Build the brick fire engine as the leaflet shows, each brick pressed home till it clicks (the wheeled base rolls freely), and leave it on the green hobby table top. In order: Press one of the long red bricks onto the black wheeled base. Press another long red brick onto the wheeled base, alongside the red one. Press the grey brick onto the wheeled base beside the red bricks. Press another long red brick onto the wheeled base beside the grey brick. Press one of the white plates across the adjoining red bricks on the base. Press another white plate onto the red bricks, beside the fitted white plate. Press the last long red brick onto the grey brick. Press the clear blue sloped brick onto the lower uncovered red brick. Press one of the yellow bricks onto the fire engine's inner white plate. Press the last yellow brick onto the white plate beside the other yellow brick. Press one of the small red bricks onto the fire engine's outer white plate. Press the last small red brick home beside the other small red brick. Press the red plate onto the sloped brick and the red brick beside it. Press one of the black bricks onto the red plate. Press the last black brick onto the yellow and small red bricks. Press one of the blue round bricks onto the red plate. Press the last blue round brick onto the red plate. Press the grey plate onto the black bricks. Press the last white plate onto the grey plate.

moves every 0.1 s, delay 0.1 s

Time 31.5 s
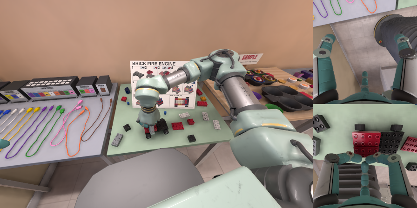C545 R493613323500600501597500475008t500485632i509505632m491505632e559541342 L392558268500600500589500546142t500582647i571459647m429459647e359530214 E482545

R501501502t500501500i501500500m499500500
R501501502499500500500t500501501i503502502m496502502
R500501502t500499502m496503503
R500501503
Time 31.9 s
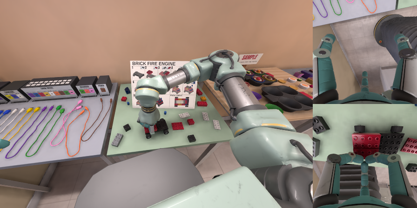C545 R493614324500600501597500475007t500488632i510506632m490505632e559541342 L392558268500600500589500546142t500582647i571459647m429459647e359530214 E482545

R500501503
R501501502
R501501501
R501500501
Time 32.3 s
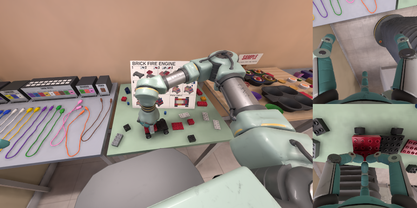C545 R493615325500600500597500475008t500488632i510506632m490506632e559542342 L392558268500600500589500546142t500582647i571459647m429459647e359530214 E482545

R501500501
R501501500
R501503500
R501507499
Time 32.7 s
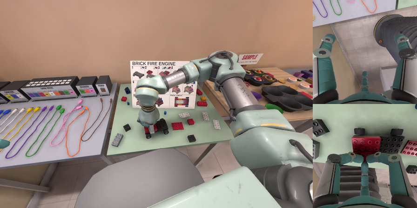C545 R493615325500600501597500475008t500488632i511506632m490506632e559542342 L392558268500600500589500546142t500582647i571459647m429459647e359530214 E482545

R501511499499500500500
R501514499
R502517499t500500501
R503518499t500499502
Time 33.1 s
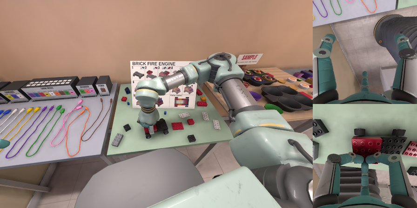C545 R492618325500600500597500475006t500489630i509505630m491506630e559544343 L392558268500600500589500546142t500582647i571459647m429459647e359530215 E482545

R503516499t500500501i499499500m501499500
R503516499t500502500i496498499m504497499
Rt500505499i493496497m507495497
Rt500505499i492496497m508495497
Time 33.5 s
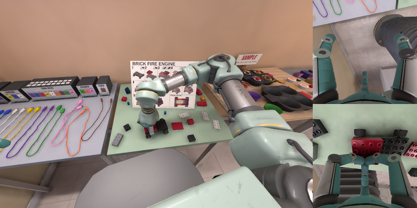C545 R492618326499600500597501475000t500491627i507503627m493504627e559545343 L392558268500600500589500546142t500582647i571459647m429459647e359530216 E482545

hold
Ri494497498m506497498
R504512499t500502501i495498499m505497499
R504507499
R504501499
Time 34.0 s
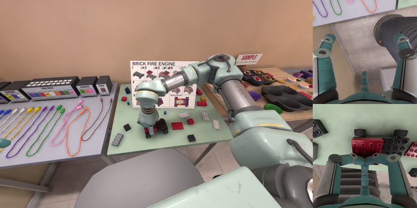C545 R492618326499600501597501475000t500492627i507503627m494504627e559545343 L392558268500600500589500546142t500582647i571459647m429459647e359530216 E482545

R503499499
R502497499i496498499m504498499
R502492499t500500501i498500500m501499500
R501487499t500495503i504503503m496503503 L502499498500499500500
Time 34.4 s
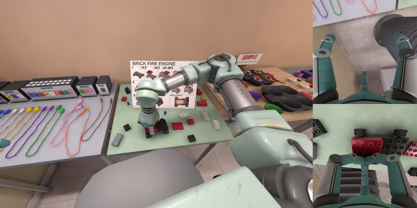C545 R492618325500600500597500475000t500492629i507503629m494503628e559544342 L392558268500600500589500546142t500582647i571459647m429459647e359530214 E482545

R500482498500499500500t500484505i514509504m485509504
R497482497500497500500t500480503i520512504m479512504
R493483496500493500500t500480507i525515513m475514513
R488485495501490500500t500474513i521512512m479512512
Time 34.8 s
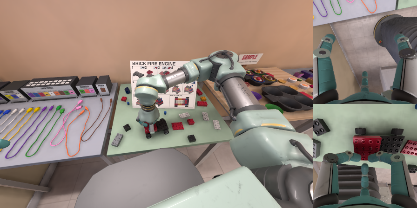C545 R492613325500600500597500477035t500474634i522512634m478513633e558540342 L392558268500600500588500547142t500582647i571459647m429459647e359530214 E482545

R484490494500486500500t500480512i515509509m486508509
R482495493500484500500i509505504m491505504
R481498492500483500500i505503502
R481499492500483501500 L501498500
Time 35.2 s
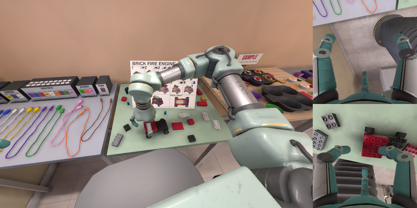C545 R486610323500600500600500492079t500452647i541523646m460523645e552538342 L392558268500600500588500547142t500582647i571459647m429459647e359530214 E482545

R480499491500483501500m499501501
R480499492500483501500
R480499492500483500500
R480499492500483500500
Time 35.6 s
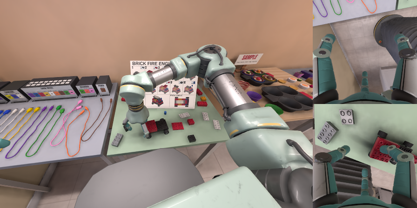C545 R479610320500600500599500512081t500452647i542524646m458525647e544537341 L392558268500600500588500547142t500582647i571459647m429459647e359530214 E482545

R480499492500483500500
R480499492500483500500
R481499492500483500500
R481499492500483501500
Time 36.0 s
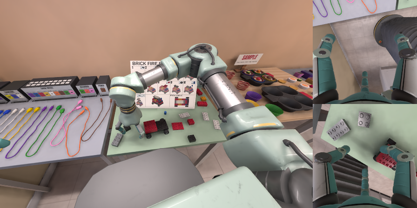C545 R472610318501600500595500532081t500452647i542524646m458525647e536536340 L392558268500600500588500547142t500582647i571459647m429459647e359530215 E482545

R480499492500483501500
R480499492500483501500
R480499492501483500500
R481501492501483500500
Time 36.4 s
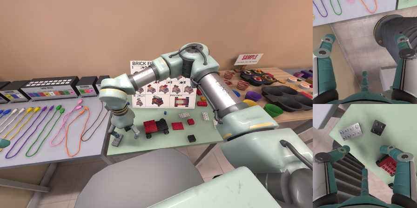C545 R465610315500600499586500550081t500452647i542524646m458525647e529535339 L392558268500600500588500547142t500582647i571459647m429459647e359530215 E482545

R481506492500483500500
R482513492500484500500
R484519494500486501500
R488521495500489501500
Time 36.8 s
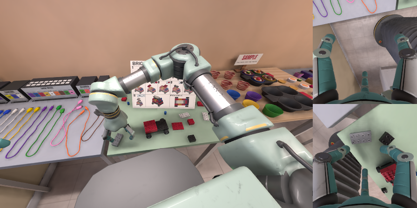C545 R459613313501600500575500566081t500452647i542524646m458525647e521537337 L392558268500600500588500547142t500582647i571459647m429459647e360530215 E482545

R493518496500493501500
R497512497
R500507498
hold
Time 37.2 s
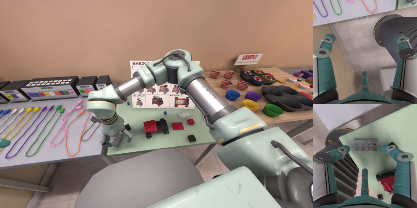C545 R456619312500600500569500572081t500452647i542524646m458525647e519540336 L392558268500600500588500547142t500582647i571459647m429459647e360530215 E482545

R501500500
hold
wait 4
R501502500
R502505501500499500500
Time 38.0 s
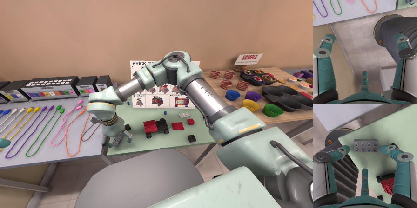C545 R456619312500600500569500572081t500452647i542524646m458525647e519541336 L392558268500600500588500547142t500582647i571459647m429459647e360530215 E482545

R502512502
R502516502
R502516501
R502512499t500504500i496498500m504498500
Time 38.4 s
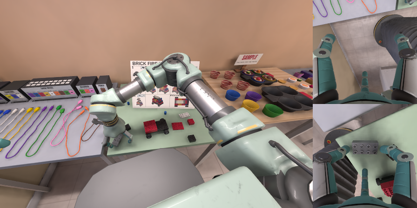C545 R456624313500600500569500573081t500452647i542524646m458525647e519544337 L392558268500600500588500547142t500582647i571459647m429459647e360530215 E482545

R501506499t500505499m504497500
Rt500505498i496498499m504497499
Rt500504497i496498497m504497497
Rt500503500i496497500m504498500
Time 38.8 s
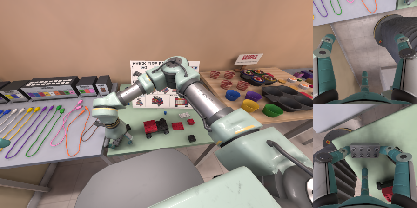C545 R456626313500600500569500573073t500456646i539523646m462522646e518545337 L392558268500600500588500547142t500582647i571459647m429459647e360530215 E482545

hold
R502498499t500505499i495495500m504498500
R507493499500499500500
R515486498500497500500
